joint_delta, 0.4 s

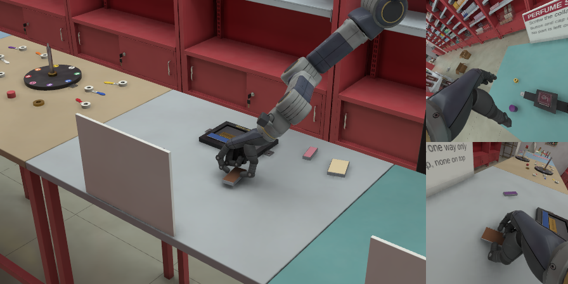R joints 49 50 -68 75 3 -88 115, 592 -418 832, 41 -2 -91, -5 -100 0, 18, tips 17 23 107, 17 69 108, 7 44 71, -10 40 63, -21 39 57. L joints -28 81 53 95 -66 -92 -20, 539 329 1088, 3 0 -100, -81 -58 -2, 96, tips 15 12 123, 21 -106 124, 4 -106 125, -13 -107 122, -28 -104 102. Torso joints 547. Base. Camera 1800 213 1695, -76 -43 -49, -49 87 -2

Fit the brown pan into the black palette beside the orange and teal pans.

R614457472666479406478485t500506498i501493498m500500496r500500496l501501498 L500500500500500500500500 B500500500
